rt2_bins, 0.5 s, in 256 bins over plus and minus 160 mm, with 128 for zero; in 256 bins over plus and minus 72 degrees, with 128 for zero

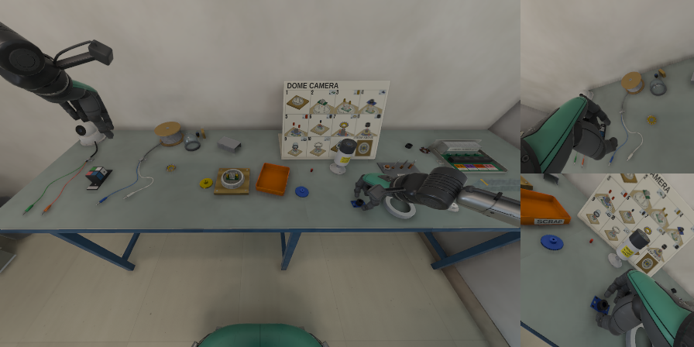R 506 -314 727, 1 0 -100, 100 8 1, 18, tips 15 23 124, 15 70 126, 7 43 74, -10 40 66, -21 39 60. L 582 382 934, 0 0 -100, -87 -49 0, 14, tips 15 -26 125, 15 -67 126, 6 -43 75, -10 -40 66, -22 -39 60. Base. Head 0 32. Camera 201 0 1179, 68 0 -73, 0 -100 0

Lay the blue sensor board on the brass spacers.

0 128 127 126 128 128 127 227 128 132 128 128 123 128 128 128 128 128 128 128 128 128 128 128 128 128 128 128 128 218 128 128 128 128 128 128 128 128 128 128 128 128 128 128 128 128 128 128 128 128
